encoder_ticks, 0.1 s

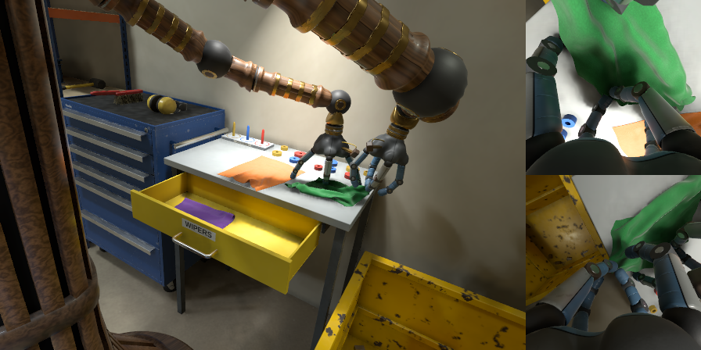R joints 38 64 -89 63 78 -81 -12, 773 -268 920, -12 17 -98, 81 59 0, 0, tips 0 -2 178, 42 0 179, 0 18 175, -42 0 179. L joints -5 58 -70 44 55 -78 77, 773 -108 877, 1 -3 -100, -86 -51 1, 0, tips 0 4 173, 115 0 177, 0 -15 173, -120 0 174. Torso joints 508. Base. Camera -140 -637 1342, 67 62 -41, 70 -71 8
2483,2781,1036,2759,2941,1122,1916,0,0,-2,178,42,0,179,0,18,175,-42,0,179,1991,2711,1249,2545,2674,1163,2920,0,0,4,173,115,0,177,0,-15,173,-120,0,174,508,0,0,2048

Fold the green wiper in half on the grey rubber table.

2482,2782,1035,2760,2939,1121,1921,0,0,7,172,43,0,179,0,8,170,-43,0,179,1998,2711,1246,2566,2666,1150,2935,0,0,-10,163,115,0,177,0,6,158,-116,0,177,508,0,0,2048
